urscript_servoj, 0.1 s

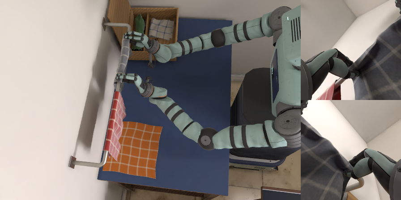R joints 59 16 -23 63 -104 -51 149, 732 -117 363, 98 0 20, -20 0 98, 10, tips 13 25 105, 17 48 107, 4 48 107. L joints 70 22 -49 59 -72 -70 148, 733 76 365, 98 0 21, 21 0 -98, 11, tips 12 -23 106, 17 -47 107, 4 -45 107. Torso joints 227. Base. Camera 452 565 1364, 13 -37 -92, -99 -12 -9
servoj([1.0282, 0.2714, -0.4067, 1.0987, -1.8237, -0.8885, 2.5948]) # right
rq_move(222) # right
set_thumb([0.013, 0.025, 0.105]) # right
set_index([0.017, 0.048, 0.107]) # right
set_middle([0.004, 0.048, 0.107]) # right
servoj([1.2165, 0.3820, -0.8631, 1.0300, -1.2500, -1.2284, 2.5884]) # left
rq_move(221) # left
set_thumb([0.012, -0.023, 0.106]) # left
set_index([0.017, -0.047, 0.107]) # left
set_middle([0.004, -0.045, 0.107]) # left
set_torso([0.227])
set_base([0.000, 0.000, 0.0000])

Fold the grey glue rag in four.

servoj([1.0062, 0.2741, -0.4023, 1.1437, -1.8173, -0.8773, 2.5658]) # right
rq_move(255) # right
set_thumb([0.014, 0.040, 0.101]) # right
set_index([0.016, 0.035, 0.103]) # right
set_middle([0.003, 0.041, 0.103]) # right
servoj([1.1961, 0.3973, -0.8591, 1.0831, -1.2417, -1.2309, 2.5554]) # left
rq_move(255) # left
set_thumb([0.014, -0.043, 0.100]) # left
set_index([0.016, -0.034, 0.102]) # left
set_middle([0.004, -0.038, 0.103]) # left
set_base([0.000, 0.000, 0.0001])
